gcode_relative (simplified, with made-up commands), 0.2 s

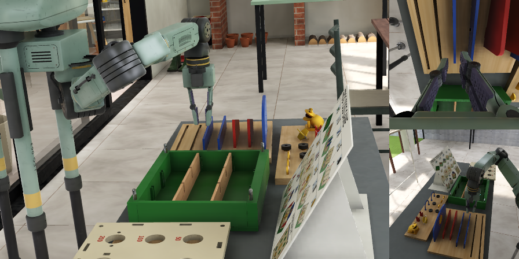R 542 74 114, 1 -1 -100, 100 4 0, 22. Base. Camera 876 -1640 611, -20 94 -29, 98 18 -7

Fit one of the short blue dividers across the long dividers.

G91 G1 X-1.3 Y44.9 Z-3.7 A0.2 B0.4 C0.5 S22.0
